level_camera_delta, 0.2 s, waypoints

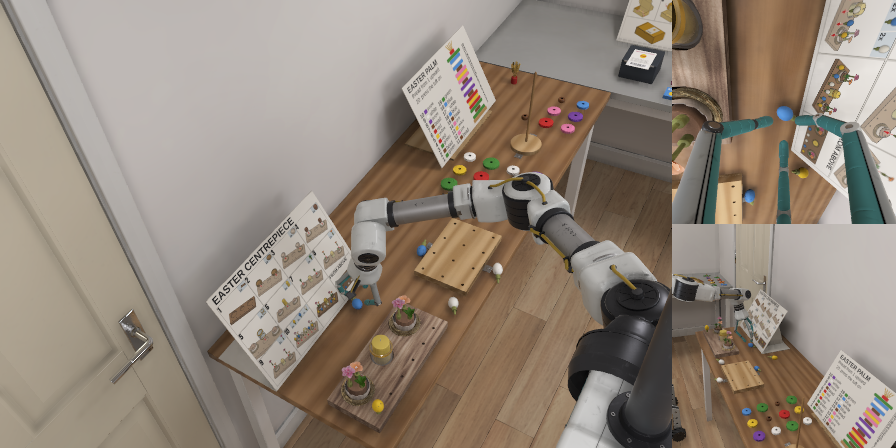R -67 1328 1064, -12 95 28, -54 -30 79, 39, tips 0 -26 199, 23 13 200, -23 13 199. Base. Camera 1388, -7 70 71, 100 10 0

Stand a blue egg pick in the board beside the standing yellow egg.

R491522495500500500499t500500500i500500500m500500500 B500500500
